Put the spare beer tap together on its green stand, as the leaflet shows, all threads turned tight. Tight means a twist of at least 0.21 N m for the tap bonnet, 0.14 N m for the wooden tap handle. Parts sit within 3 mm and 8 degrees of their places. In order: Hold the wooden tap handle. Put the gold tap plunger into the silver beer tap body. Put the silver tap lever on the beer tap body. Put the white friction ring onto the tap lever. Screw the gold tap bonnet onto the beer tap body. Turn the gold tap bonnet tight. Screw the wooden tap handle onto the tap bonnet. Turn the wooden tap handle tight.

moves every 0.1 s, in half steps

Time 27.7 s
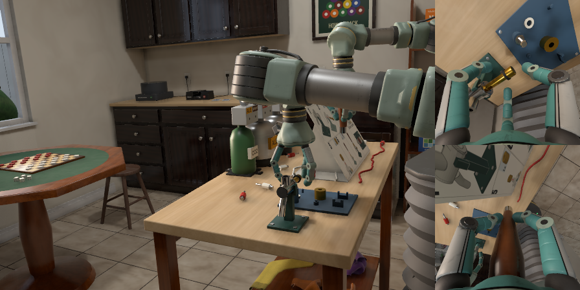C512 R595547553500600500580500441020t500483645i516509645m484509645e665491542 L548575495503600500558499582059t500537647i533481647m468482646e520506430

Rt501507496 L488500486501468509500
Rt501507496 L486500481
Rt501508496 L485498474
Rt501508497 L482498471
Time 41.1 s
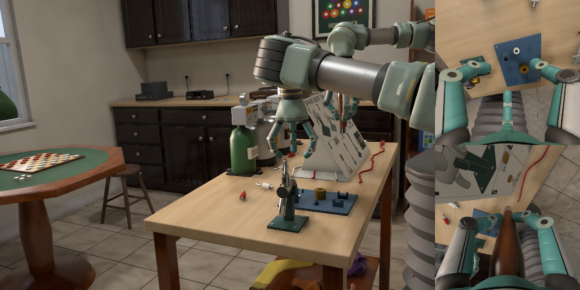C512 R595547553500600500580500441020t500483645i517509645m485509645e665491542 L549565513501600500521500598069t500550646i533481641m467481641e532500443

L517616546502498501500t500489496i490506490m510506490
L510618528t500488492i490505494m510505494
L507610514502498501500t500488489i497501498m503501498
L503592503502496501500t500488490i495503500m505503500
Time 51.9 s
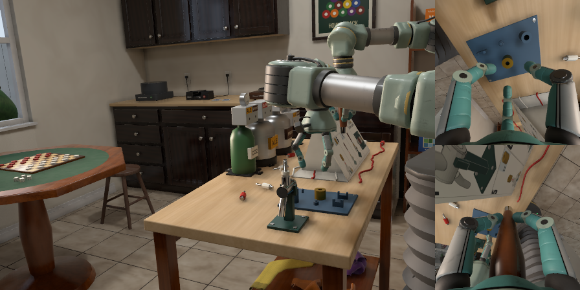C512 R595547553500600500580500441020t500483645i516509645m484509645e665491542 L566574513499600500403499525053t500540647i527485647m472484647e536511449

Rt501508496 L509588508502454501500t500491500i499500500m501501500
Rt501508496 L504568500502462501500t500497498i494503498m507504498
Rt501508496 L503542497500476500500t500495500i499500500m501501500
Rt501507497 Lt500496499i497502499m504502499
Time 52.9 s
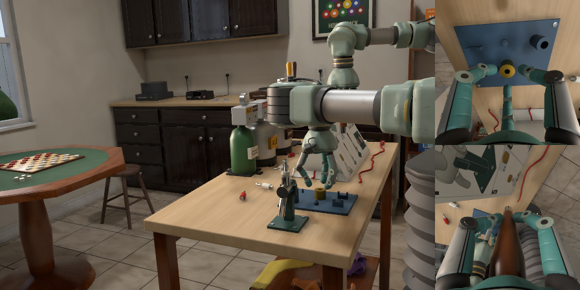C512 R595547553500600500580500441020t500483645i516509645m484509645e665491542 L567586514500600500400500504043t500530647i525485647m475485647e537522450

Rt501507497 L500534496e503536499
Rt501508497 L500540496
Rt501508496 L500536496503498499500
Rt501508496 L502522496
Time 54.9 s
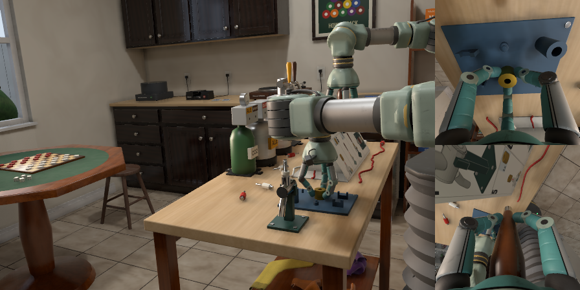C512 R595547553500600500580500441020t500483645i516509645m484509645e665491542 L567593514500600501400500503026t500521646i518489646m481490646e537528450

L500460496
L498430495
L498408495
L492388488500492500500t500490496i487508493m514507493
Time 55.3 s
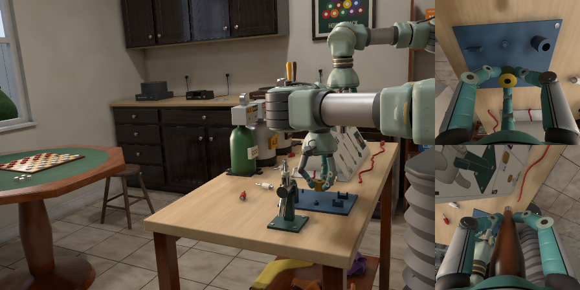C512 R595547553500600500580500441020t500483645i516509645m484509645e665491542 L567587514500600501400500503026t500521646i518489646m481490646e536522450

L486376481500484500500t500488495i485509492m516508492
L477374468500470500500t500487494i483510491m518509491
L467378455500460500500t500486494i482511490m518510490
L454390439498452499500
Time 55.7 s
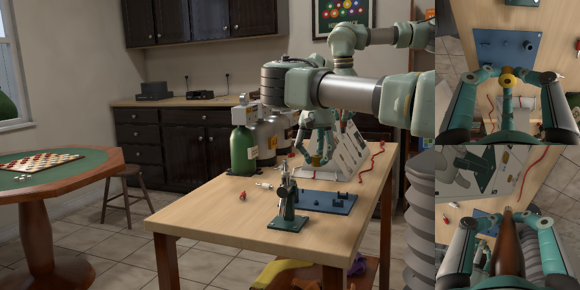C512 R595547553500600500580500441020t500483645i516509645m484509645e665491542 L564568511500600501400500493026t500521646i518490646m482490646e533510446

L443404425498448499500
L433424413498448499500
L426442403500448500500
L422460397500448500500
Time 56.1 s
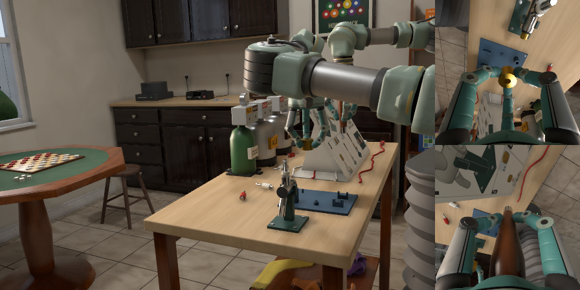C512 R595547553500600500580500441020t500483645i516509645m484509645e665491542 L555553500500600500406500466026t500521646i518490646m482490646e524502434

L419474395500448500500
L424486402500448500500
L431494412498450499500
L450506433498456499500
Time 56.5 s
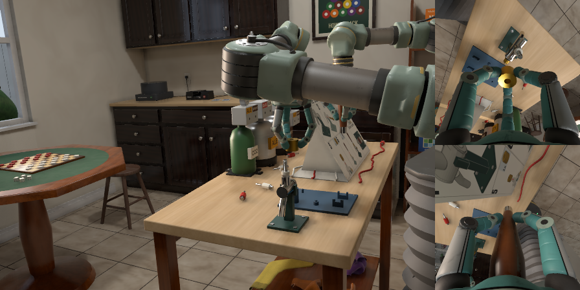C512 R595547553500600500580500441020t500483645i516509645m484509645e665491542 L541549482500600501422500437026t500521646i518490646m482490646e514502418

L468514454498466499500
L482514475499480502500
L494508489499490502500
hold
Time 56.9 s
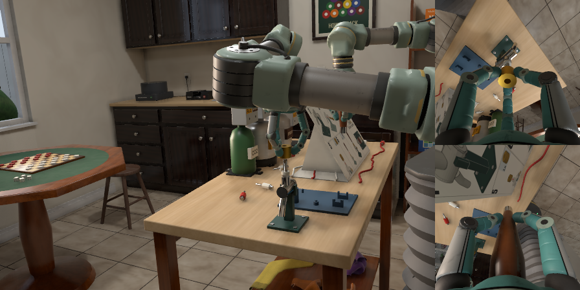C512 R595547553500600500580500441020t500483645i516509645m484509645e665491542 L537552477500600500432500427026t500521646i518490646m482490646e511504412

hold
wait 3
L501498498
hold
L501502498
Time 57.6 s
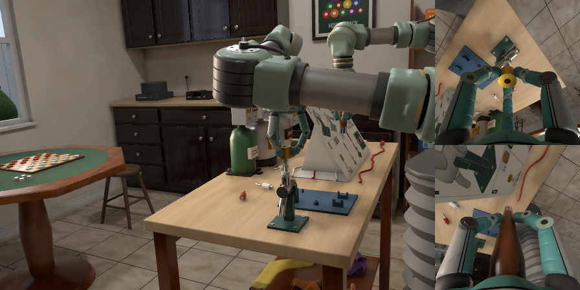C512 R595547553500600500580500441020t500483645i516509645m484509645e665491542 L537552477499600500433499426026t500521646i518490646m482490646e511504412

L501506498
L501510498m519509490
L502512496
L502512496
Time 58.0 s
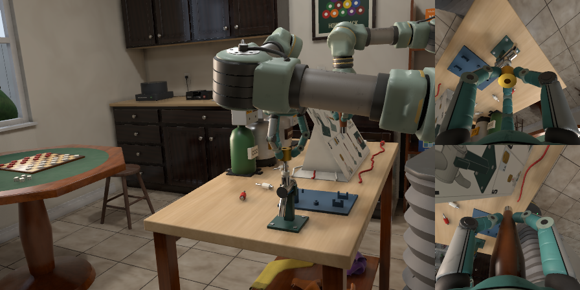C512 R595547553500600500580500441020t500483645i516509645m484509645e665491542 L537553477499600500433500426026t500521646i518490646m482490646e511506412

L502512496
L501512498
L501512498
L501512498
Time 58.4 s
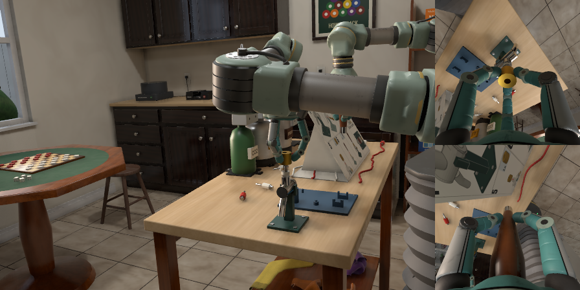C512 R595547553500600500580500441020t500483645i516509645m484509645e665491542 L537556477500600500433499426026t500521646i518490646m482490646e511507412

L502512496
L502514496
L502514496
L501514498
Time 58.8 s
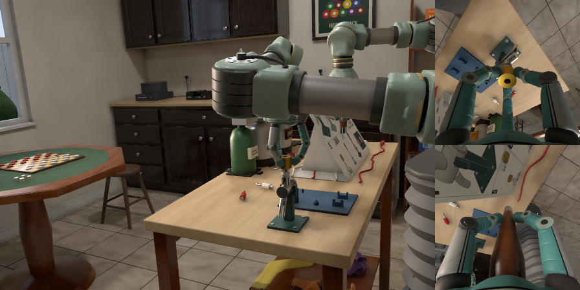C512 R595547553500600500580500441020t500483645i516509645m484509645e665491542 L537558477499600500433499426026t500521646i518490646m482490646e511509412

L501512498
Rt501508496i485491491m511498495 L501512498
L502512496
L502512496
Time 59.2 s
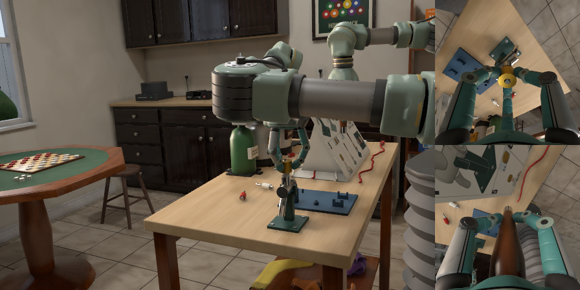C512 R595547553500600500580500441020t500483645i516509645m485509645e665491542 L537561477499600500433499426026t500521646i518490646m482490646e510511412

L502512496e500518504
L501514498
L501514498
L501512498
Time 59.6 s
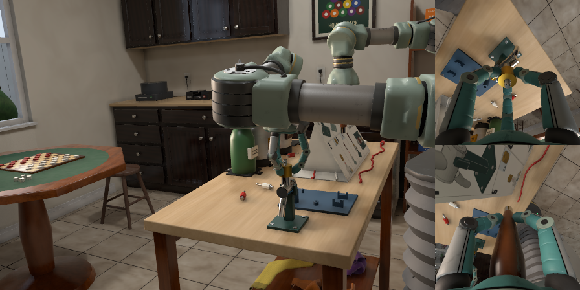C512 R595547553500600500580500441020t500483645i517509645m485509645e665491542 L537564477499600500433499426026t500521646i518490646m482490646e510513412

L502512496
Rt501507497i485491492m510498496 L502510496
Rt501507497
Rt501508497 L501502498
Rt501508497i484491491
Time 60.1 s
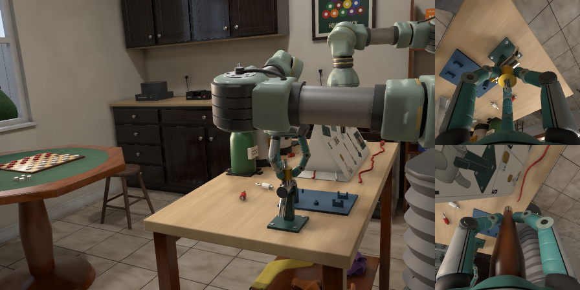C512 R595547553500600500580500441020t500483645i517509645m485509645e665491542 L537565477499600500433500426025t500520646i518490646m482490646e510514412

Rt501508497
Rt501508496i485491491
Rt501507496 Li482510490m517509491
Rt501507496 L501502498500518500500
L501502498500542500500t500488495i483509491m516509492
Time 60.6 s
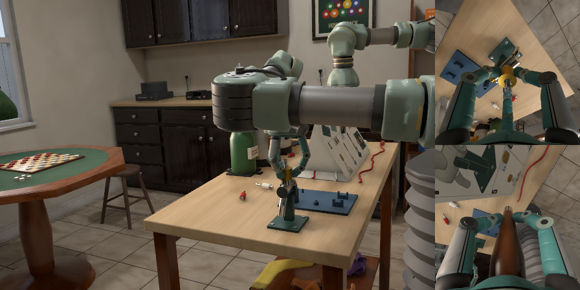C512 R595547553500600500580500441020t500483645i517509645m485509645e665491542 L537565477499600500430500429025t500521646i518489646m482490646e510514412

L499502497500580500500
L499502497500610500500
L499502497500630500500
L499502497500640500500i485510492m516507492
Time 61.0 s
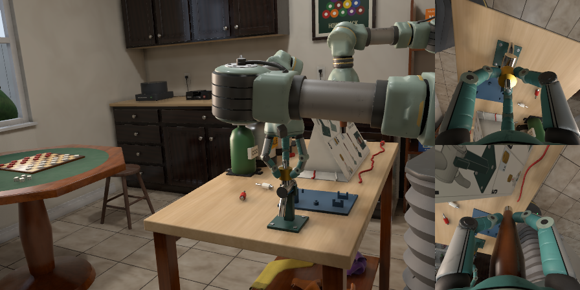C512 R595547553500600500580500441020t500483645i517509645m485509645e665491542 L537565477500600500402500478025t500521646i517489646m481490646e510511412

L499502497500642500500
L501502498500644500500
L501502498500644500500
L501502498500644500500
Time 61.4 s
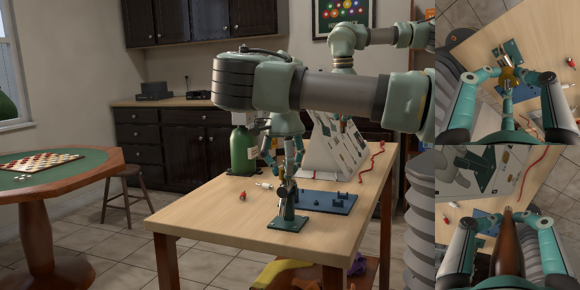C512 R595547553500600500580500441020t500483645i517509645m485509645e665491542 L537565477500600500416500554026t500521646i518489646m482490646e511506411

L501502498500644500500
L501502498500644500500
L501502498500646500500
L501502498500646500500
